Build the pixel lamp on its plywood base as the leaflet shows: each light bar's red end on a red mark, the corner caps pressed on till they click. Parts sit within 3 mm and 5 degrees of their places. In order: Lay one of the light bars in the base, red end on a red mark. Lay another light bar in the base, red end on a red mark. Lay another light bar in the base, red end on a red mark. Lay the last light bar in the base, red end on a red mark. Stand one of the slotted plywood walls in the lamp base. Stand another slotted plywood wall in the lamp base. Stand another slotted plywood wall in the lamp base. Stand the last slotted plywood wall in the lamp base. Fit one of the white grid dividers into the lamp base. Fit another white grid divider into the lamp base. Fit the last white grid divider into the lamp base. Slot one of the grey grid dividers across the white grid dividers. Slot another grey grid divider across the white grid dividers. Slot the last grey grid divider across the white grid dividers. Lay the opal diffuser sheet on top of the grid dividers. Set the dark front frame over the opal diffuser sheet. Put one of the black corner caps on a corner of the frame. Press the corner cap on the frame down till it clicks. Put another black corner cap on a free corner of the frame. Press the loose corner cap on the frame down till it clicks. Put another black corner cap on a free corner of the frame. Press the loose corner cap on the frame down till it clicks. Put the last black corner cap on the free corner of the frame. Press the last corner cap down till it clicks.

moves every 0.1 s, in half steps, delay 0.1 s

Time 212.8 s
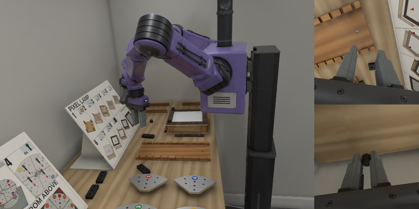C519 R440612609476597504483500401017e523518585 L473606483500600500423500564034e497511413

hold
B499500500
B492500500
B478500500
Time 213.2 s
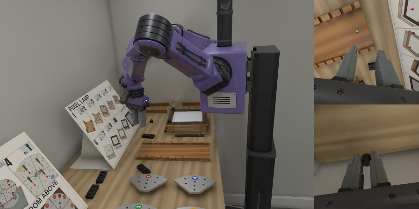C519 R440612609476597504483500401017e524518585 L473606483500600500423500564034e497511413

B461500500
B448500500
B440500500
B438500500
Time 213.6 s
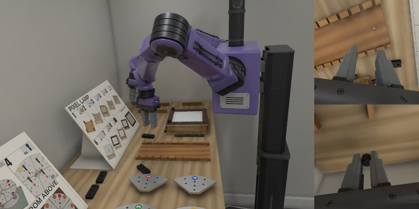C519 R454612603476597504483500401017e536518581 L487606478500600500423500564034e509511409

B442500500
B452500500
B465500500
B481500500
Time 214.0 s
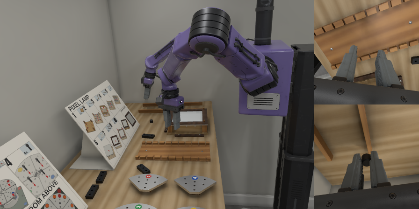C519 R476611596476597505483500401017e557518573 L509605470499600500423499564034e531511401

hold
hold
hold
hold
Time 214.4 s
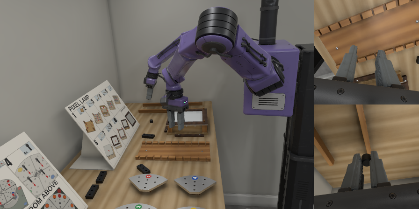C519 R478612595476597504483500401017e562518571 L511606470500600500423500564034e535511399

hold
hold
hold
hold
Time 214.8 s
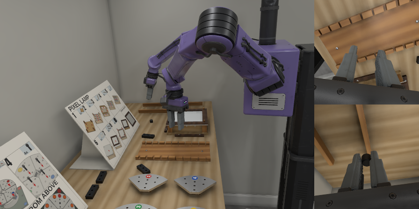C519 R478611595476597505483500401017e562518571 L511605469500600500423500564034e535511400

hold
hold
hold
R519498489500486500500
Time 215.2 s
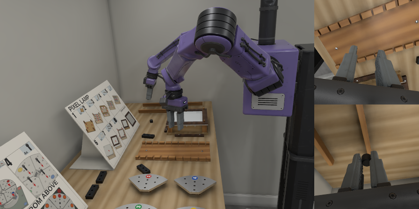C519 R478612595476597504483500401017e562518571 L511606469500600500423500564034e535511400

R536498478500470500500
R565498460500446500500
R591496445500426500500
R611496433500412500500
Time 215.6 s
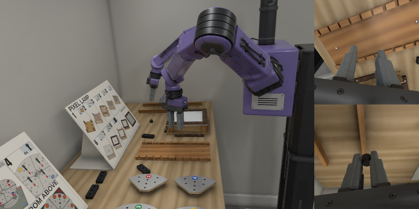C519 R484612591475597500501501400017e565513573 L511606469500600500423500564034e535511400

R621494426498404499500
R626496424500400497500
R627496422500398497500
R627496425500398497500
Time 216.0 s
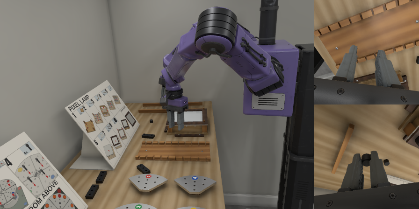C519 R501611581478597489546501411017e577503581 L511606469500600500423500564034e535511400

R628496424500398497500
R629494426500400497500
R630496428498400499500
R629496429498398499500
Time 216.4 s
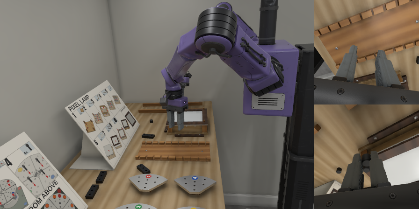C519 R524610567489597479590501457017e589499589 L511606469500600500423500564034e535511399

R629498429498398499500
R624500433501402498500
R614506438501412498500
R585520453501436498500
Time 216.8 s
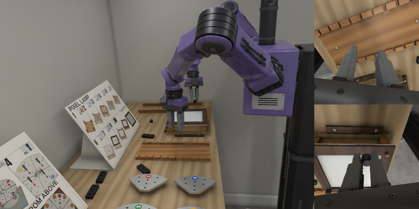C519 R545610556502597476599501512017e598497594 L511606470500600500423500564034e535511399

R555532467500462497500
R524528483500484497500
R508518493498494499500
hold
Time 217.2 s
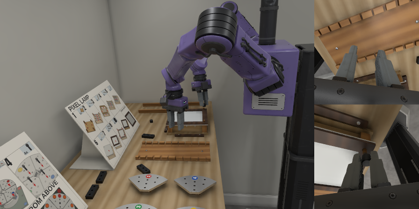C519 R554614550508597477594500534017e597498594 L511606469500600500423500564034e535511400

hold
hold
hold
R497500500
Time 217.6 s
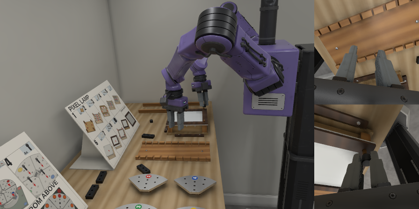C519 R554614550508597477594500535017e597499595 L511606469500600500423500564034e535511400

R495502503
R495504503
R497504503
R500504500
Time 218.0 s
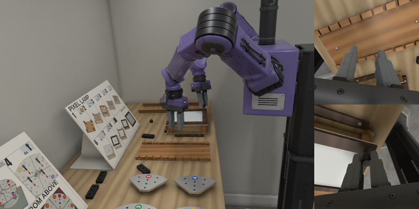C519 R554614551508597477594500534017e596499595 L511606469500600500423500564034e535511400

hold
hold
R500500500
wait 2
R500500500501498498500
R500502500
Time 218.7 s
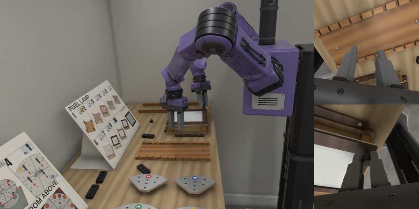C519 R554615551508597477594500534017e596499595 L511606469500600500423500564034e535511400

hold
R500504500500500500500
R500506500
R500510500
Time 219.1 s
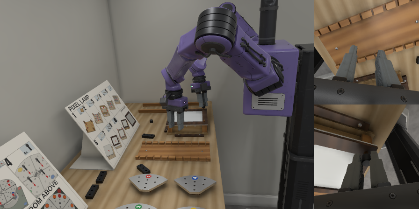C519 R554615551509597478594500535017e595499594 L511606469500600500423500564034e535511400

R500512500
R500512500
R500510500
R500508500
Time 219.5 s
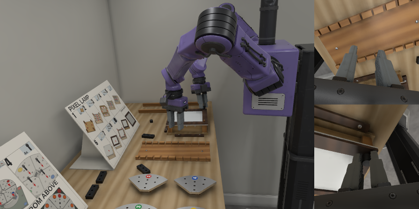C519 R554617551509597478594500535017e594500594 L511606469500600500423500564034e535511400

hold
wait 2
R500502500500500500510
R500498500500500500509
R500484500502500501500
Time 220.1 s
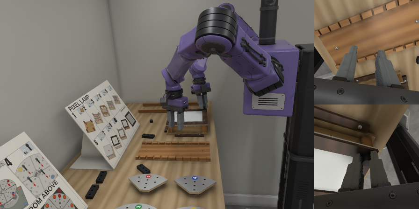C519 R554618551509597477594500535017e593500594 L511606469500600500423500564034e535511400

R500472500507500503500
R500474500521500509500
R503486500534500512500
R501498498536500513500
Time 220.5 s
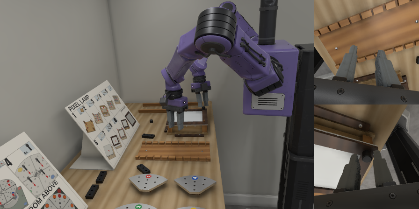C519 R553615551507598481594500535026e595497592 L511606470500600500423500564034e535511400

R501500498530500511500
R500502500518500507500
hold
hold
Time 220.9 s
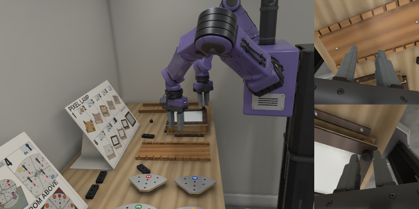C519 R554614550500600499594500535026e594489575 L511606469500600500423500564034e535511400

R499500502
R500498500500500500474
R498498499
hold
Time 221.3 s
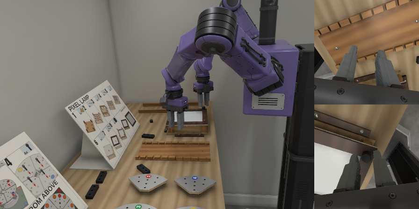C519 R554614551500600500594500535015e593489574 L511606470500600500423500564034e535511400

hold
hold
R500502500
R500506500
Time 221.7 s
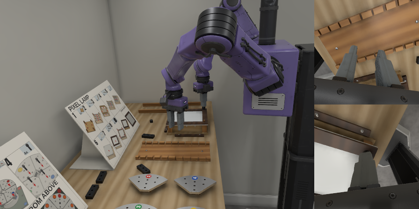C519 R554614551500600500594500535000e593489574 L511606469500600500423500564034e535511400

R500510500
R500514500
R500518500
R500520500
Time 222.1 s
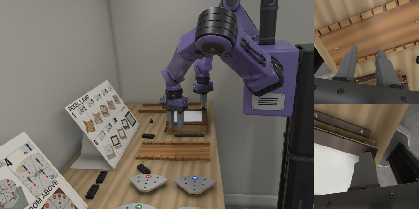C519 R553615551500600500594500535000e592489574 L511606469500600500423500564034e535511400

R500524500
R500524500
R500524500
hold
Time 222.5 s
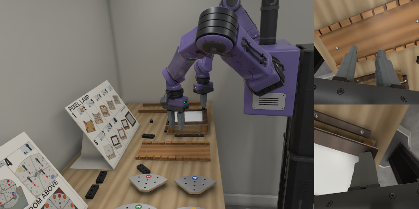C519 R553616551499600500594501535000e592489573 L512605469500600500423500564034e535511400

R496502502500500500510 L496502502
R496502502500500500505
hold
hold
